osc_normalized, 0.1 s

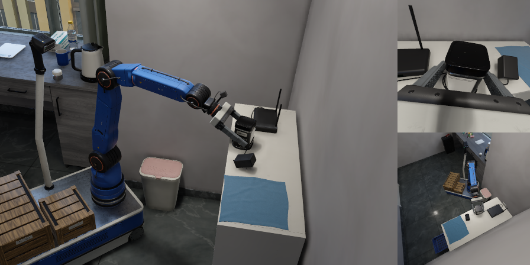R 607 -830 1095, 43 -77 -47, -87 -49 -1, 105. Camera -439 -1791 2121, 51 63 -59, 80 -59 6

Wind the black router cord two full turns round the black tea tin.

[0.000, 0.000, 0.000, 0.000, 0.000, 0.000, -0.57]
